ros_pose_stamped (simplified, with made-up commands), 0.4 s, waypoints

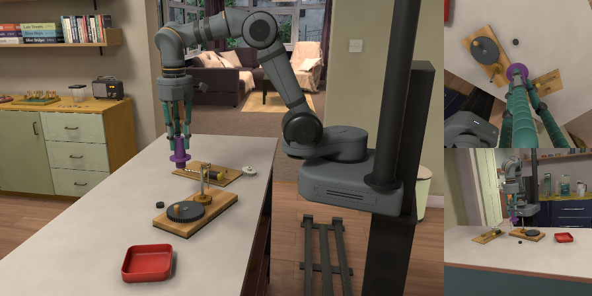R 496 235 189, -1 -1 -100, 99 14 -1, 30. Base. Camera -56 1077 520, 42 -85 -33, -90 -43 -2
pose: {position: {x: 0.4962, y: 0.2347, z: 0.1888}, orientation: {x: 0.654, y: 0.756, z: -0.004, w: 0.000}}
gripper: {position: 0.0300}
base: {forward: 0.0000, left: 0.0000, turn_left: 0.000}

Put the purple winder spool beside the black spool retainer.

pose: {position: {x: 0.5292, y: 0.2265, z: 0.1008}, orientation: {x: 0.664, y: 0.747, z: -0.002, w: 0.003}}
gripper: {position: 0.0000}
base: {forward: 0.0000, left: 0.0002, turn_left: 0.000}
